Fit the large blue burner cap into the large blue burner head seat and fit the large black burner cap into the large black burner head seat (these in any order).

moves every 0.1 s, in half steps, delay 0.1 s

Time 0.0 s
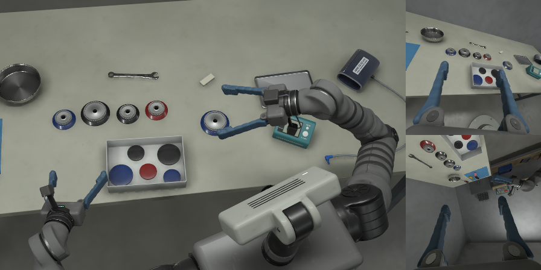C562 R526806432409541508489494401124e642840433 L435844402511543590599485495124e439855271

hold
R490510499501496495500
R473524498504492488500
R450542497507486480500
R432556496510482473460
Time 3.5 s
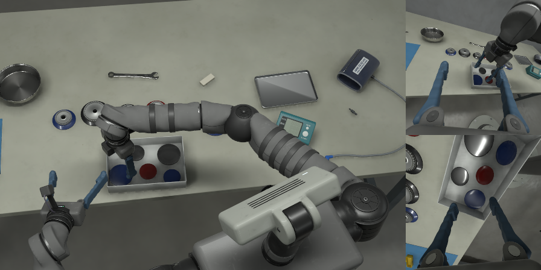C562 R458881429500600500565500424082e542810427 L435844402511543590599485495124e439855271

R501544497
R502554499
R500558500
R500554500
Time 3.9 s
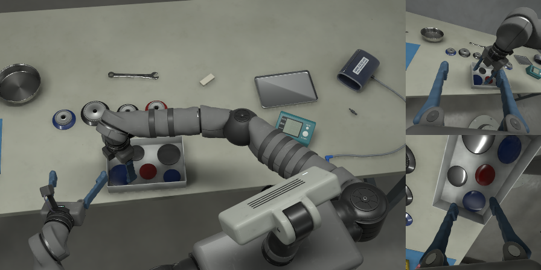C562 R458888428500600500565500424082e541814425 L435844402511543590599485495124e439855271

R500546500
R500532500
R498518501
R498508501
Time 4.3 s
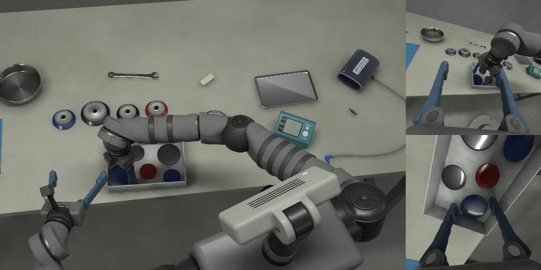C562 R458896428500600500565500424082e541819423 L435844402511543590599485495124e439855271

hold
hold
R500500500500500500486
hold
hold
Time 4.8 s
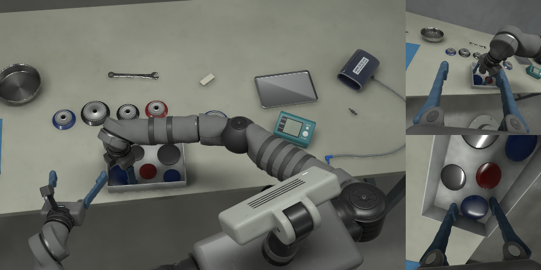C562 R458897428500600500565500424082e540819423 L435844402511543590599485495124e439855271

hold
hold
hold
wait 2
R502480499
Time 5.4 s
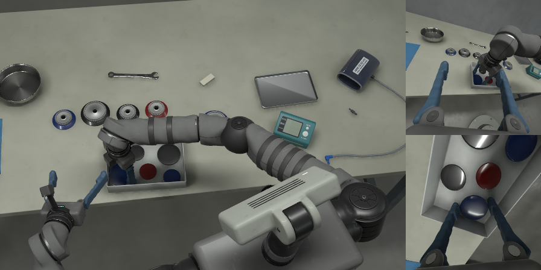C562 R458897428500600500565500424073e540819423 L435844402511543590599485495124e439855271

R503458501
R504424502
R509402504e516450530
R532400518
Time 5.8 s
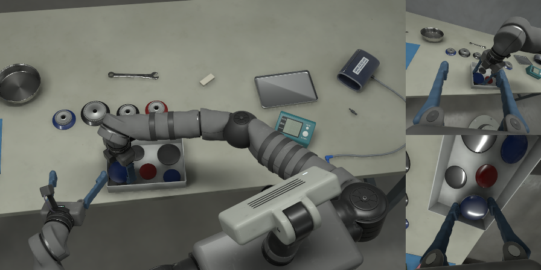C562 R459890428500600500565500424073e541816425 L435844402511543590599485495124e439855271

R558416538
R586448558
R602476570
R611494576
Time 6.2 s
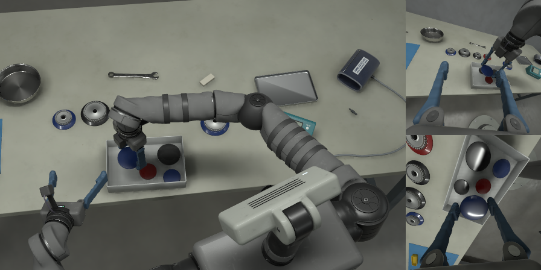C562 R469876435499600501565501424073e550808434 L435844402511543590599485495124e439855271

R612500578e610504560
R613500577
R613500577
R613500577
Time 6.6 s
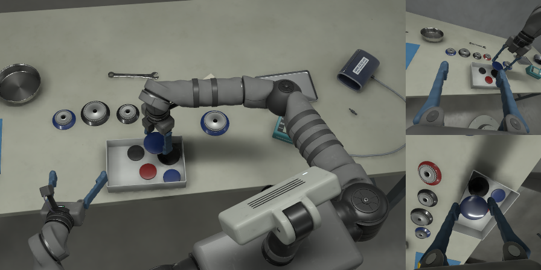C562 R485876446499600500565501424073e569808446 L435844402511543590599485495124e439855271

R613500577
R613500577
R612498578e604496517
R611498576
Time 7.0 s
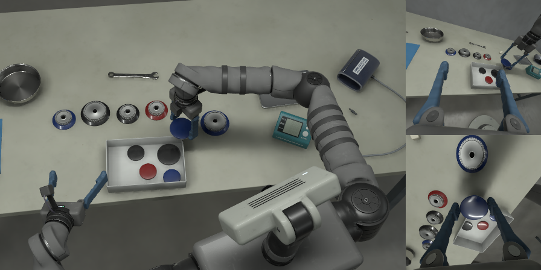C562 R507876462500600500565500424073e588807452 L435844402511543590599485495124e439855271

R610504574
R602522570
R590542561
R562558542
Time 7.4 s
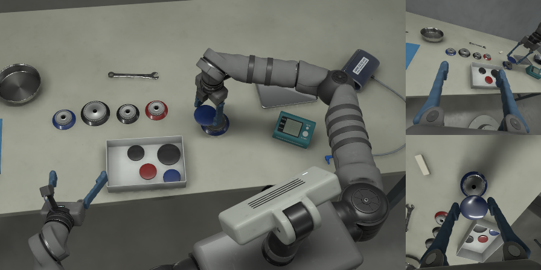C562 R525878474500600500565500424072e604806453 L435844402511543590599485495124e439855271

R535560523
R514544508
hold
hold
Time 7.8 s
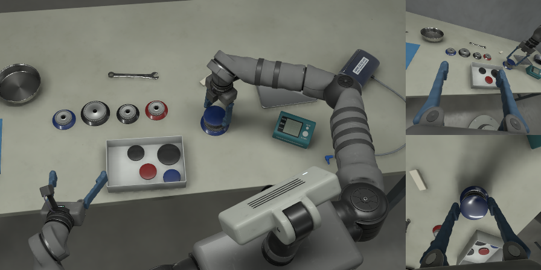C562 R531887478500600500565500424072e610810453 L435844402511543590599485495124e439855271

R500500500
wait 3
R502514499
R503528498
R504534500
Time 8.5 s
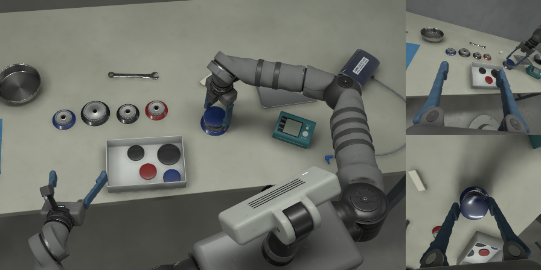C562 R532888478500600500565500424072e610811453 L435844402511543590599485495124e439855271

R503526501
R500516500
R500510500
R500508500
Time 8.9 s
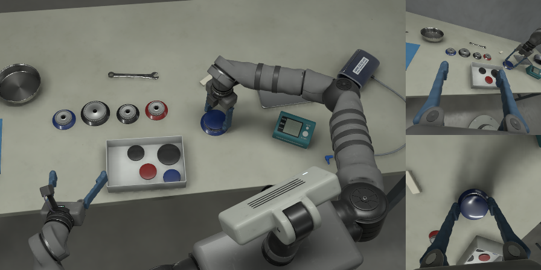C562 R532893478500600500565500424072e610814452 L435844402511543590599485495124e439855271

R500508500
hold
hold
R500502500500500500511
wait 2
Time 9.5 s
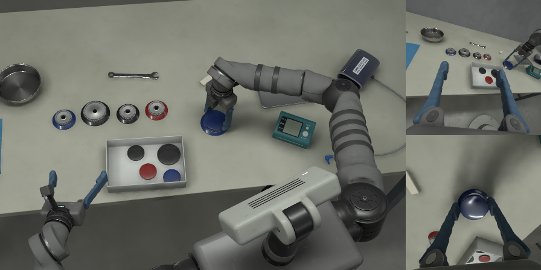C562 R532894478500600500565500424072e610814452 L435844402511543590599485495124e439855271

hold
R500498500 L504502502498500501500
R500480500 L517506513491504505500
R502456499501500502540 L537512527484510508500
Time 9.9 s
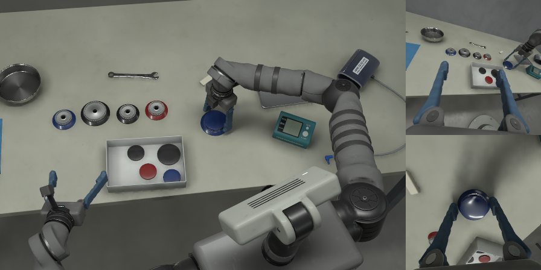C562 R532894478500600500565500424084e610815452 L435844402511543590599485495124e439855271

R507426500507500503500e524466505 L554520540475516513500
R517406497512500504500e541456503 L566526549469518514460
R539400491519500505500e569454498 L570528551465520516460
R562404486526500508500 L567528551465518516460e423446625
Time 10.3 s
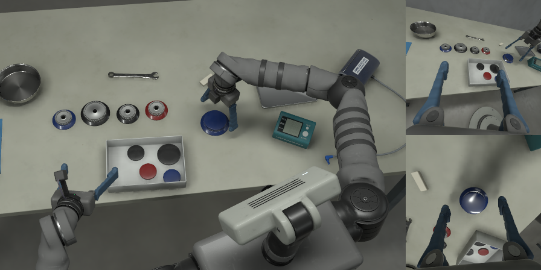C562 R533884478499600503565503424124e613810453 L443847409514554583599490489124e427847279

R582416481530500508500 L565526547466520518500e447468641
R593426477531500509500 L568526548466520518467
R600434476531500509500 L569526550465520516500
R604436475531500509500 L573526552464520517500
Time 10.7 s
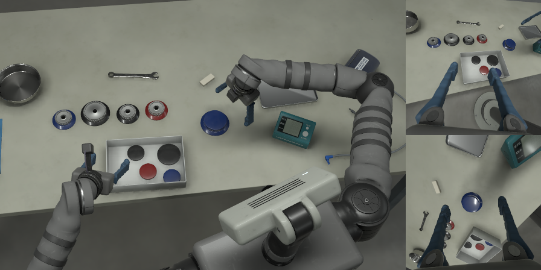C562 R543870476494598518565517426124e632802450 L453851416516569570598496481080e416840302

R604436475531500509500 L573524552464520517500
R601438475530500508500 L573524552465522519500
R587444478527500507500 L573524552465522519500e521454660
R573454482522500506500 L573526552464522517500e527436654
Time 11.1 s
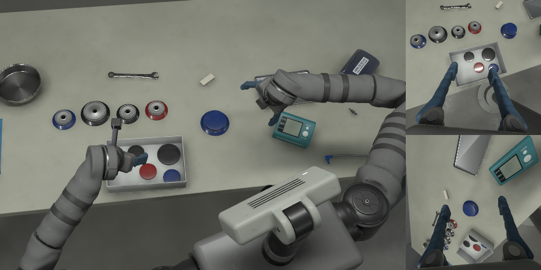C562 R563857471488591539563537432124e654798440 L467857426516585549595501468080e416836330

R547470488514500503500 L571528553464520517500e534428647
L570530551464520517500e544424639
L565538547466520518500e556436629
L562548545466520518500
